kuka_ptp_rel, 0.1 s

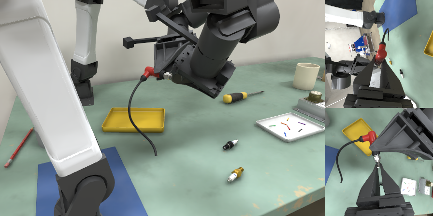R joints 11 -11 118 58 50 66, 279 -113 974, 7 67 -74, 73 47 50, 9. L joints 41 14 99 33 34 28, 250 -70 975, -31 -83 -46, 34 35 -87, 19. Camera 107 -576 1124, 26 87 -41, 96 -29 0

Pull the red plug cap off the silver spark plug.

R: PTP_REL {A1 -0.10, A2 -0.13, A3 0.16, A4 -0.14, A5 -0.08, A6 -0.06}
R: GRIP(4.0)
L: PTP_REL {A1 0.00, A2 0.00, A3 0.00, A4 -0.04, A5 0.00, A6 0.17}
L: GRIP(14.5)
